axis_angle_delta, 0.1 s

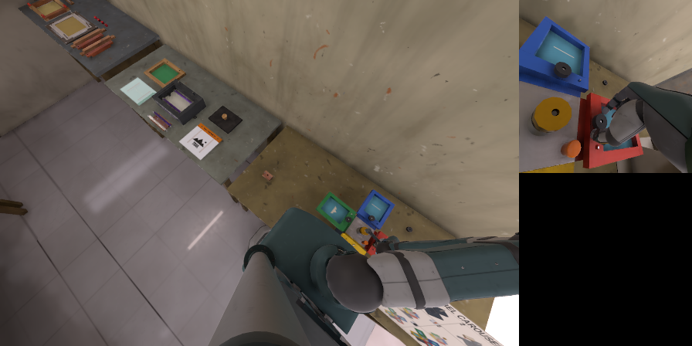R 361 -239 943, -5 -8 -100, 84 -55 1, 22, tips 15 21 124, 15 72 125, 6 44 74. Base. Camera -18 210 1854, 27 24 -93, 66 -75 0

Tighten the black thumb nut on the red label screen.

position: 0.1 0.1 0.0; rotation: -0.52 0.26 0.81 9.2; gripper: 2.2; thumb: 0.0 0.0 0.0; index: 0.0 -0.1 0.0; middle: 0.0 0.0 0.0
